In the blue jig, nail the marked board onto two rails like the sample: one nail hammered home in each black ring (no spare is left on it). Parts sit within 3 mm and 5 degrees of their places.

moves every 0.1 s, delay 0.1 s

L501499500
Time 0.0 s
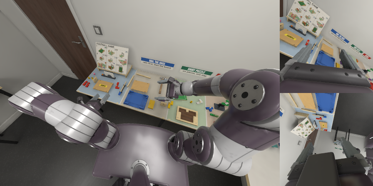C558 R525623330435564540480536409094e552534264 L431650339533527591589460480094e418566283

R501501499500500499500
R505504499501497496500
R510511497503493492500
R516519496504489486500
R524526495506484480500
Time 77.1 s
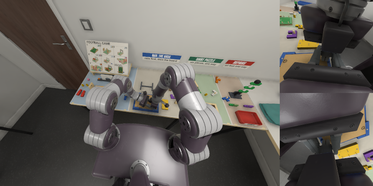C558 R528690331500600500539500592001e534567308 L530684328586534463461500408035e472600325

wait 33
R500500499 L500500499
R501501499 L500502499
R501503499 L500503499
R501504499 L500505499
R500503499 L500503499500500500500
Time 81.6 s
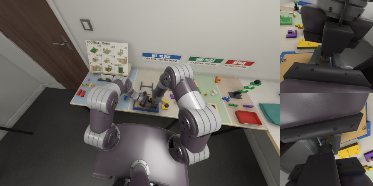C558 R528691331500600500539500592001e534568309 L531685329587534463461500408035e472602326

hold
hold
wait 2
R500506499 L500506499
R500507499 L500507499
hold
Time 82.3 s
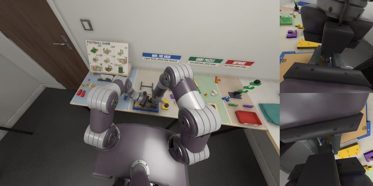C558 R528691332501600500539499592001e534569310 L531685329587533463461501408035e472602326

hold
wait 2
L501507499
R500508499 L501508499
hold
hold
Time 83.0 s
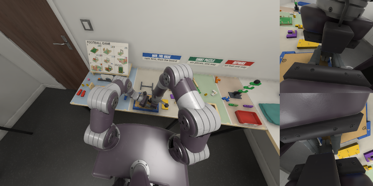C558 R529691332501600500539499592001e534569310 L531685330587533463461501408035e473603327

hold
hold
hold
hold
L501508499
R500508498
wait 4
R500504499 L500504499
R500501499 L500502499
L500501499
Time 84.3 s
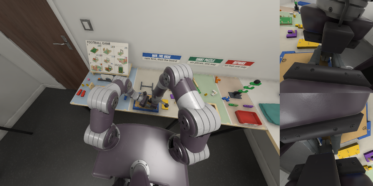C558 R528691331501600500539500592001e534569309 L531685329587534463461500408035e472602326

R500501499
hold
hold
hold
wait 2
L500501499500500500523
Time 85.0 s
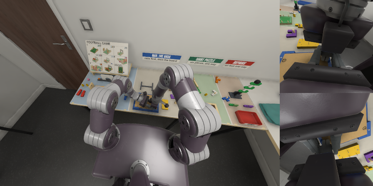C558 R528691331500600500539500592001e534569309 L530685329586534463461500408035e472602325

hold
hold
hold
R500501499500500500513
hold
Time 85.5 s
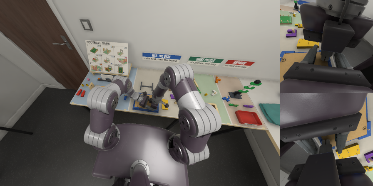C558 R528691331500600500539500592013e534569309 L530686329586534463461500408058e472602325

hold
hold
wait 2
R500491499 L486494505
R501481500 L472488511
R505473503 L466484513
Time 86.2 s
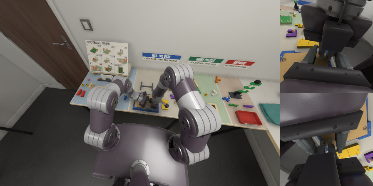C558 R528688330500600500539500592015e534566306 L525683331587534464461500408058e468600326

R512472507 L469485511
R527484514 L480490507
R540500521 L493496502500500500500
R545509524
R541513522
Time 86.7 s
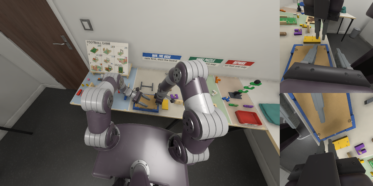C558 R541682338499600500539501592015e546563308 L516679335587534464461500408058e462597327

R528521514501500499500
R513528506
R504521501
hold
hold
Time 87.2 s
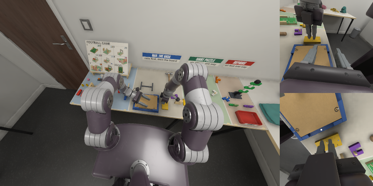C558 R551692343500600500539500592015e550572313 L516679334587534464461500408058e462597327

hold
R500509499
R500518499
R500515499
hold
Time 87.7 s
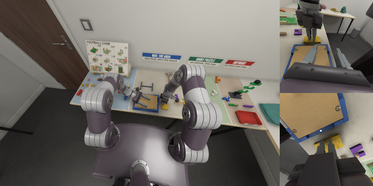C558 R551696343500600500539500592015e550576316 L516679334587534464461500408058e462597327

hold
hold
hold
R500499500500500500485
hold
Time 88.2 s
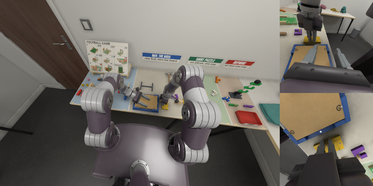C558 R551697343500600500539500592015e550576316 L516679334587534464461500408058e462597327

hold
hold
hold
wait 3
R500489499 L482500502
R498477499 L464501504
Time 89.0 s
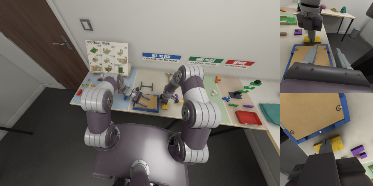C558 R551695343500600500539500592002e550574315 L514679335587534464461500408058e460597327

R491469498 L455500505
R482470497 L455500505
R469480495 L455501505
R457490493 L455501505
R451496492 L455501505
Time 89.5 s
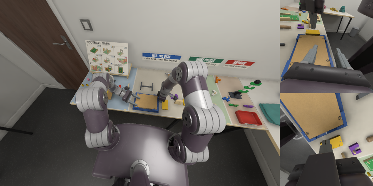C558 R539683341501600500539499592002e542565309 L491680338587534464462500408058e444599328

R449497492 L459501505500501501500
R449497492 L474500503
R450498491 L491499500
R450498491
R450498492
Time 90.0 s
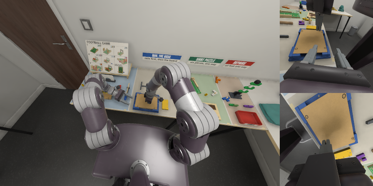C558 R513682338501600500539499592002e526565305 L479680340587534463461500408058e438600328

R452500493
R456503494
R465511496
R475517499
R488513500
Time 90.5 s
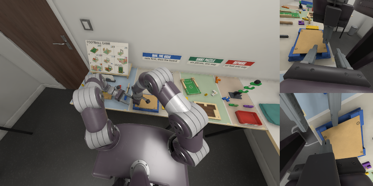C558 R492686336501600500539500592002e514571304 L480680340587534463461500408058e438600328

R497505500
L501499499
hold
hold
R500503499 L511502495
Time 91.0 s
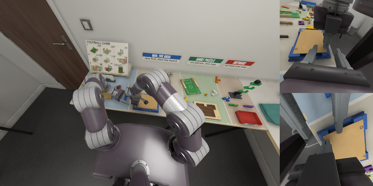C558 R491687336500600500539500592002e513572305 L480680340587534463461500408058e438600328

R500507499 L522505491
R501505499 L527506488500499500500
L526505489
R501499499 L522504490
L517503492
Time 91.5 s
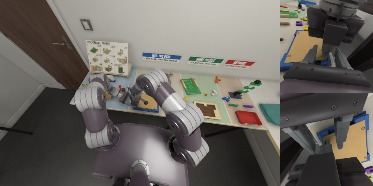C558 R491689336500600500539500592002e512574305 L491683335587534464461500408058e445600328

L510502495
hold
L501499499
L501499499500500500460
L501499499500500500460
